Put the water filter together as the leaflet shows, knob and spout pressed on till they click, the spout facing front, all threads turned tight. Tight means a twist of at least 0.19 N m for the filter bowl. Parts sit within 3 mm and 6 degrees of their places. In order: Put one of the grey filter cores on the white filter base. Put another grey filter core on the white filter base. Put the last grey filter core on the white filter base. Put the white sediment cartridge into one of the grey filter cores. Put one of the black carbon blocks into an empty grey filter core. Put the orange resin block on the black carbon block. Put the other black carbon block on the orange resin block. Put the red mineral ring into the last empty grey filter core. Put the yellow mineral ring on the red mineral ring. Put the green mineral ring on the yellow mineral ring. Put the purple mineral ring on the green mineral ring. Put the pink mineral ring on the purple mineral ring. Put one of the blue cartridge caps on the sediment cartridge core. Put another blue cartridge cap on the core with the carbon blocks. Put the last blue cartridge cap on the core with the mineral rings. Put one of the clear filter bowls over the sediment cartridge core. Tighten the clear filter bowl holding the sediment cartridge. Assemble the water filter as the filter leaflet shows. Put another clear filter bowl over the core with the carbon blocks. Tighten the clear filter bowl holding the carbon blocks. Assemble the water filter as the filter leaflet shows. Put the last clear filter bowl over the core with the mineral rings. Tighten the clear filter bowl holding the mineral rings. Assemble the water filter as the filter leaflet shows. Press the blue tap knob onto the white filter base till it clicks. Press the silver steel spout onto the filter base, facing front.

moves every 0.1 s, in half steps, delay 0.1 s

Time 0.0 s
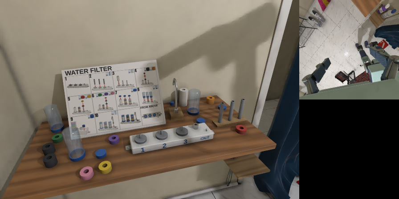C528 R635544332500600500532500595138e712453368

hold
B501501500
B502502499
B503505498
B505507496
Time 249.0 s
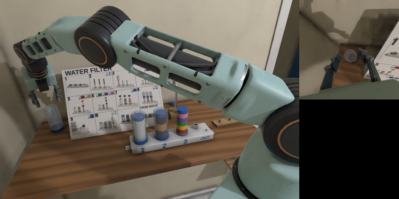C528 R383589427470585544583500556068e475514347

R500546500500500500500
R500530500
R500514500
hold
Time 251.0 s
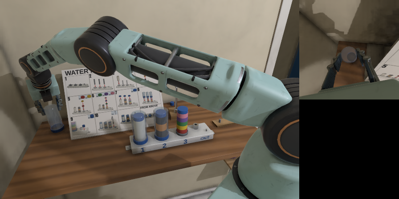C528 R383596427471585544583500556055e474517347

R504434499
R505424496500498500500
R507414495500494500500
R513410493500490500500
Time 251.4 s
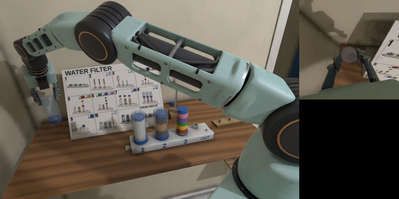C528 R384579426469585543582500558055e477507346

R522408490499486498500
R529408485499484498500
R538412482500484500500
R546418479500482500500
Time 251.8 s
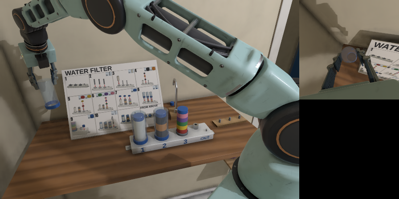C528 R390559423465585540575500566055e486491344

R553430477500482500500e554422479
R558440477499482498500
R569446473499480498500
R579450472497480499500
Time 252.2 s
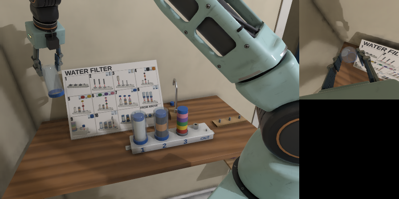C528 R401547419460585535566500575055e495479340

R591456470497478499500
R597464469499476498500
R600474471499474498500
R603482472497474499500
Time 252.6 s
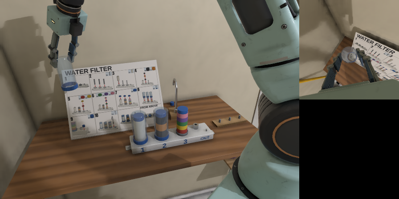C528 R424537411454584527550499587055e520461335

R603490474497474499500
R604494476499474498500
R605498479499474498500
R606502481497474499500
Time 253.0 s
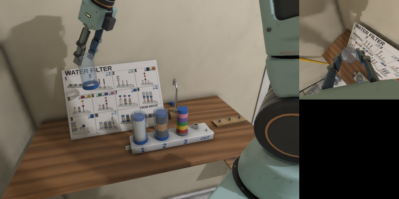C528 R443535406450584519534499594055e534455331

R607508485497474499500
R606512488499474498500
R605516490499476496500
R605518490497476497500
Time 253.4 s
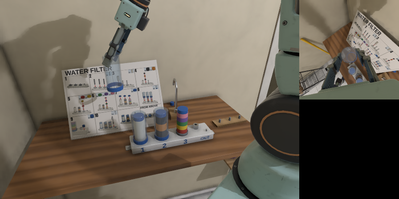C528 R466537403447584509515499599055e546453325

R608522493497476499500
R607524496499478498500
R604528499499478498500
R605532503499480498500
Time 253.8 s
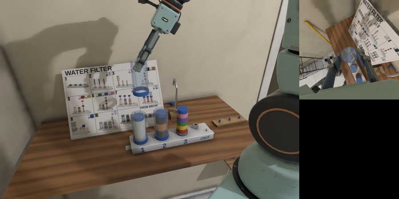C528 R492543401447585498496499600055e552452323

R605536507499482498500
R603538508499482498500
R599540509499484498500
R589540511499488498500
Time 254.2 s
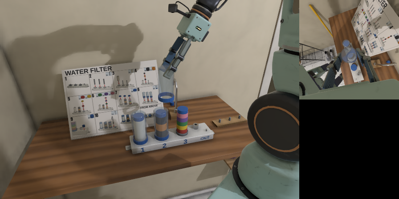C528 R512550402447584492484499599055e551453327

R567532510
R543522508
R520512503
R506504500499500498500
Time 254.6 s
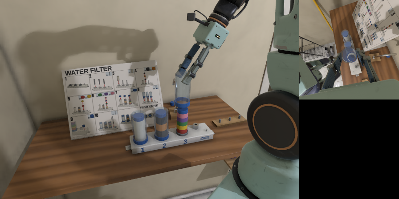C528 R525556404448585490480500598055e551454335

R500500500
hold
hold
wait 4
R501518496501500502500
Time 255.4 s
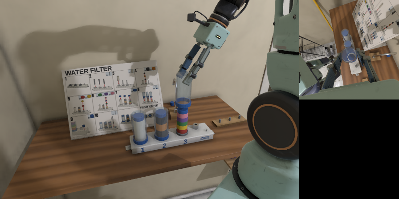C528 R525556404448585490480500598055e550454335

R501538491
R500562494501500502500
R500578500
R501586502e476520557
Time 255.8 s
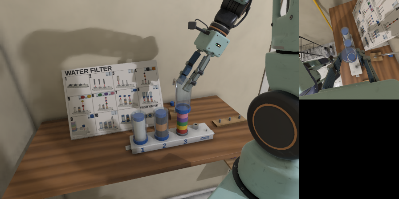C528 R525566403447584490480499598055e549456342

R500584500
R500564500
R502540499
R502518499
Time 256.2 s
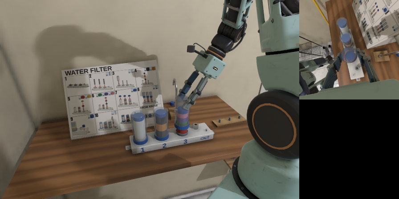C528 R525582403447584490480500598055e545460352

hold
hold
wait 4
R499502498
R499504498
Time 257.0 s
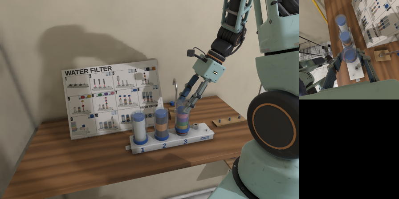C528 R525583403447584490480499598055e545460352

R500508500
R500512500
R500514500
R500510500
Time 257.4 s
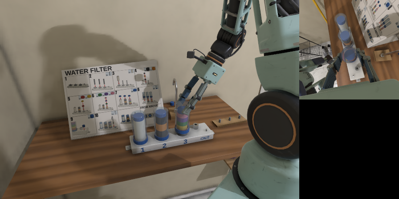C528 R525585403447584490480499598055e545461353

R502504499
R502504499
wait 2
R502504499500500500516
hold
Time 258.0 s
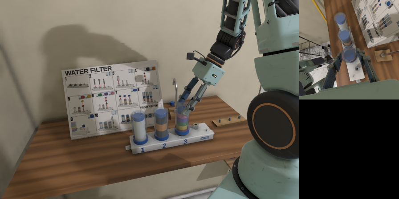C528 R525586403447584490480499598055e545461354

hold
hold
hold
hold
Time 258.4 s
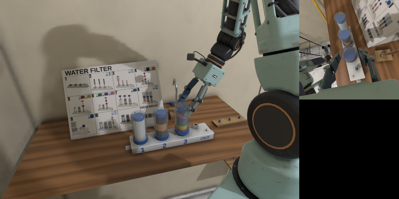C528 R525587403447584490480499598071e545462355

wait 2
R498500501503500490500
R497500499503500480500
R495498498504500471500
R496498499507500466500
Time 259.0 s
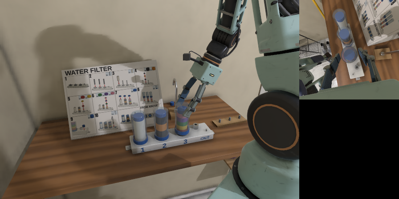C528 R524587403458591492480500598071e542459349

R496496501507500461500
R496496499507500461500
R496498501506500464500
R496498501507500466500
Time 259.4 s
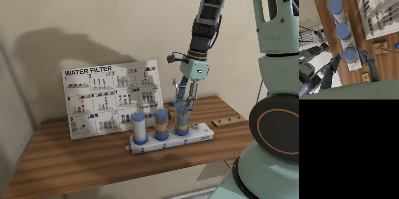C528 R523586403485599497480500598071e538457340

R496498501505500473500
R496498501504502482500
hold
hold
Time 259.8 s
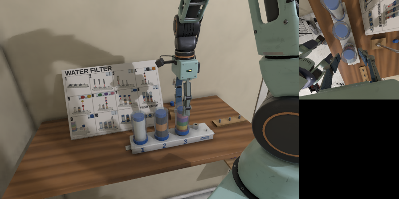C528 R523585403500600500481500598071e534457338

hold
hold
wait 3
R500500500500498500494
hold
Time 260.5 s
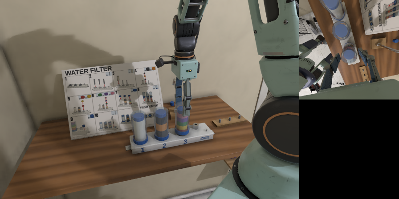C528 R523585403500600500481500598071e534457338

hold
hold
hold
hold
R500500500500460500500
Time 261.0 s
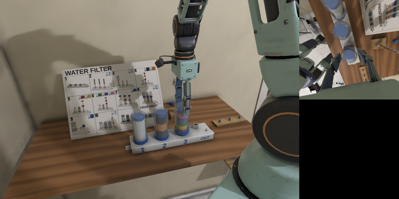C528 R523585403500600500480500598065e534457338

R502500499500418500500
R502500499502402499500
R502500499502402499500
R502500499500404500500
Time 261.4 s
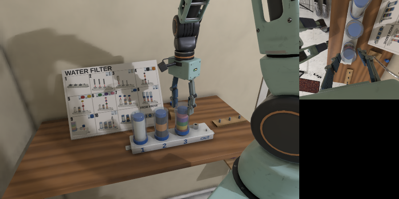C528 R523586403500600500429500571065e536457339

R500500500500410500500
R500500500500442500500
hold
R500500500500498500500
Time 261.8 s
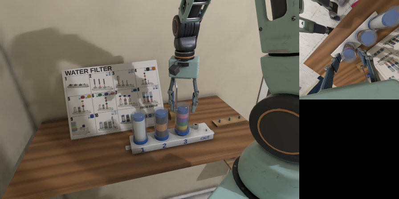C528 R523586403500600500403500526065e539456339

hold
R500500500500500500483
hold
hold
hold
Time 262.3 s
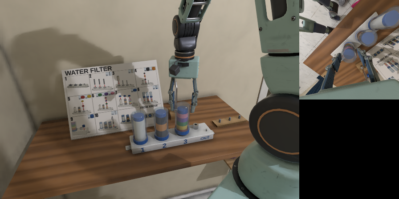C528 R523586403500600500403500525056e539456339

hold
hold
R500500500500500500490
hold
hold
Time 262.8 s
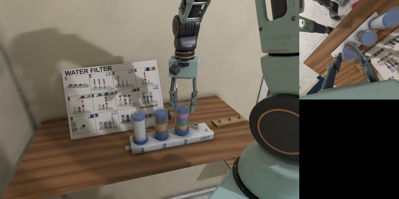C528 R523585403500600500403500525055e539456339

hold
hold
R498500501500544500500e488502496
R498502501500588500500
R498502501500602500500
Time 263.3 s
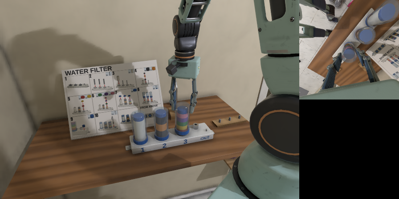C528 R523586403500600500416500555055e537457339

R500502500500604500500
R500502500500604500500
R500502500500604500500
R500502500500604500500e479504495
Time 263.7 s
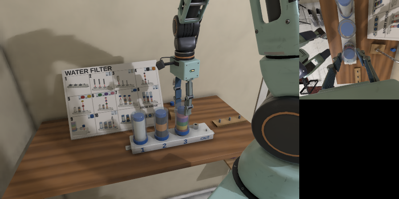C528 R523586403500600500480500598055e534457338

R500502500500602500500
R500502500500602500500
R500502500500604500500
R499502498500602500500
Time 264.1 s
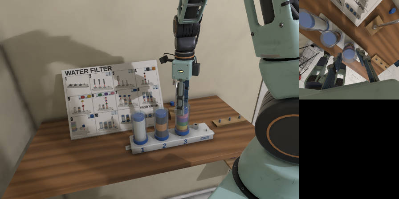C528 R523586403500600500555500584055e530458337

R499502498500602500500e472506493
R499502498500602500500
R499502498500604500500
R499502498500604500500
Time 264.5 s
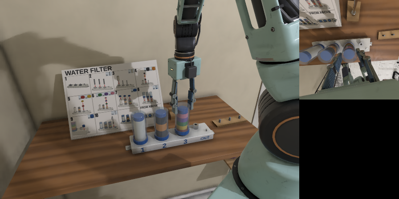C528 R523586403500600500595500531055e526459336

R499502498500604500500e463514492
R497502499500602500500
R497502499500604500500
R497502499500602500500e454520491
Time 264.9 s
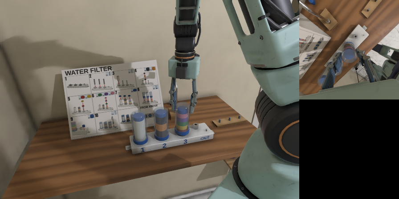C528 R524586403500600500584500446055e516462334

R497502499500602500500
R497502499500602500500
R497502499500602500500e445530490
R497502499500604500500
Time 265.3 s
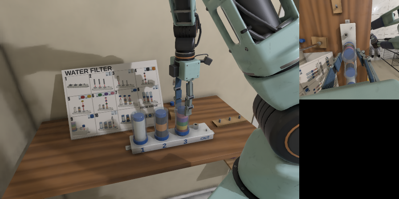C528 R524586403500600500522500402055e506468332

R496502499500604500500
R496502499500602500500
R496502499500602500500e444546492
R496502499500602500500
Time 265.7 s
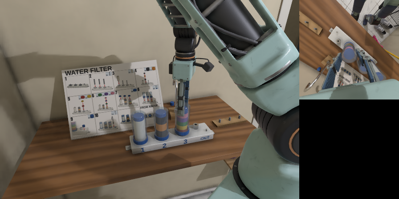C528 R524586403500600500455500411055e497474331

R496502499500598500500
R496502499500560500500
hold
hold
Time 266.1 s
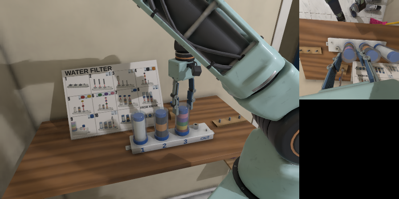C528 R524586403500600501414500449055e489482330

hold
R496502501500500500510
hold
hold
hold
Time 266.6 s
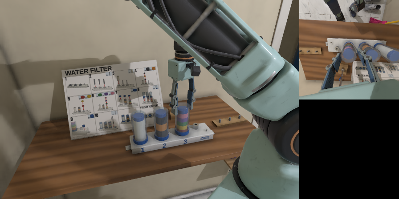C528 R523586403500600501414500449065e488482330

R502500499
hold
hold
R500500500500454500500
R500500500500410500500
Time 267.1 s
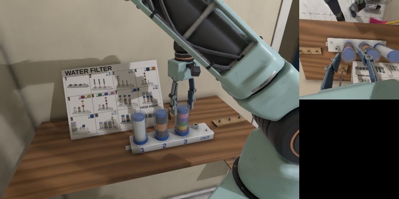C528 R523586403500600501422500437065e490480330

R502498499500396500500e544460505
R502498499500396500500
R500500500500394500500
R500500500500394500500
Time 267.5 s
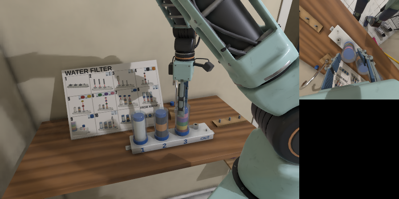C528 R523586403500600500480500402065e498473331

R500500500500396500500
R500500500500394500500
R502498499500394500500
R502498499500396500500e545478507
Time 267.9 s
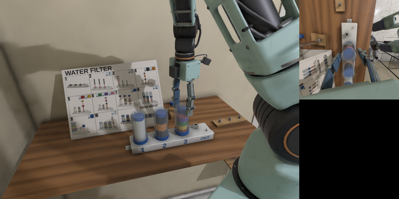C528 R523586403500600500557500418065e510466333

R500500500500396500500
R500500500500394500500
R500500500500396500500
R502500499500396500500e532488508
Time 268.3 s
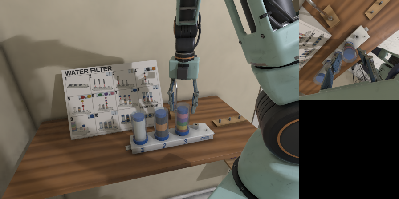C528 R524586403500600500600500493065e522460335

R500500500500396500500
R500500500500394500500
R502500499500394500500
R502500499500394500500
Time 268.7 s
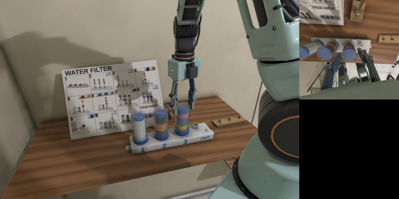C528 R524586403500600500574500567065e529458337

R500500500500396500500
R500500500500394500500e516498503
R500500500500396500500
R500500500500394500500
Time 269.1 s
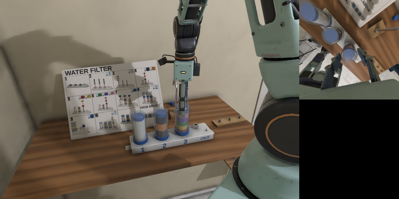C528 R524586403500600500504500600065e533458338

R502500499500394500500
R502500499500402500500
R500500500500440500500
R500500500500480500500
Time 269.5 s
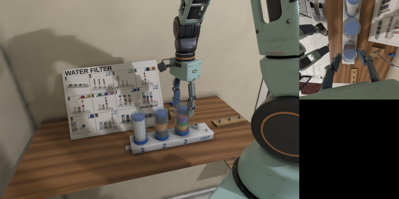C528 R524586402500600500442500581065e536457339

hold
hold
R498500501500500500483
hold
R500500500
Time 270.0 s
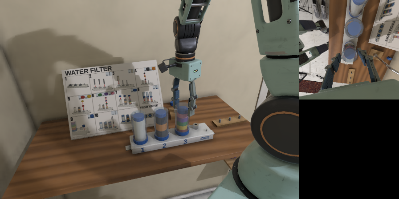C528 R524586403500600500441500580059e536457339

hold
hold
hold
R501500497498544501490
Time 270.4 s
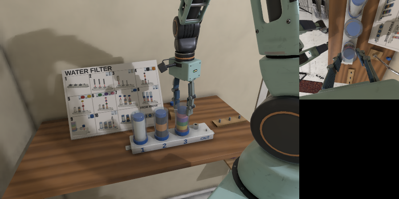C528 R524586403500600501441500580055e536457339

R501500497498588501500
R501500497500604500500e479502495
R501500497500604500500
R501500497500604500500
